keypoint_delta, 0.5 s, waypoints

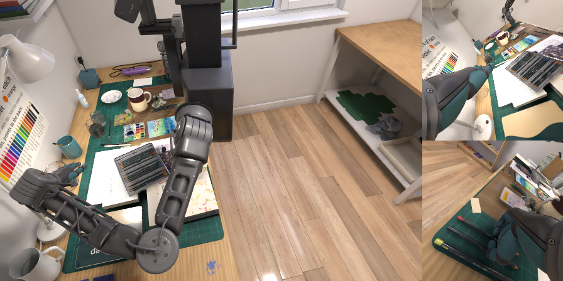R -316 928 1429, -3 99 14, 19 15 -97, 6, tips 17 32 107, 18 61 106, 7 44 74, -10 40 66. L -490 687 405, 1 100 0, 34 0 -94, 30, tips 56 -104 74, 27 -143 97, 4 -154 102, -18 -145 98. Base. Camera 1678, -3 75 67, 100 5 0

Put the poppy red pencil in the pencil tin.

R500500500501500495499498506t500505500i500496501m500500500r500500500 L500500500502500495499500504t500500500i500500500m500500499r500500500 B500500500
